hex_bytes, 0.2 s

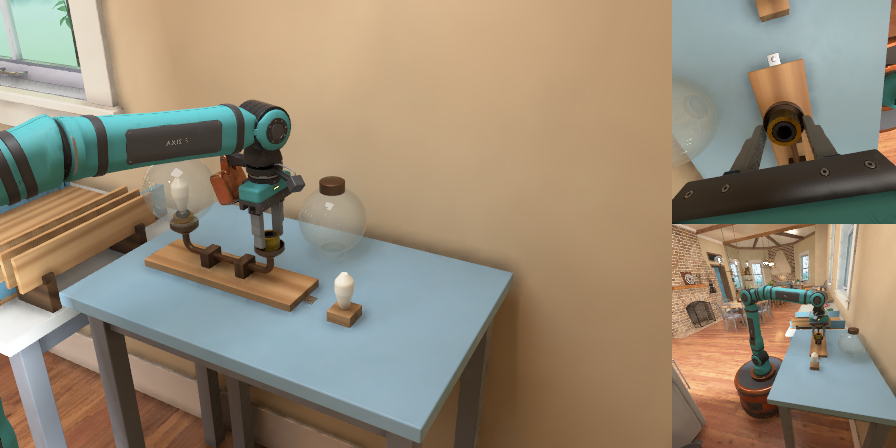R -137 574 1110, 0 100 0, -49 0 -87, 52. Base. Camera 698, 0 44 90, 100 1 0

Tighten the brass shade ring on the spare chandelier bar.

8008008007FD80086AAC1800800800
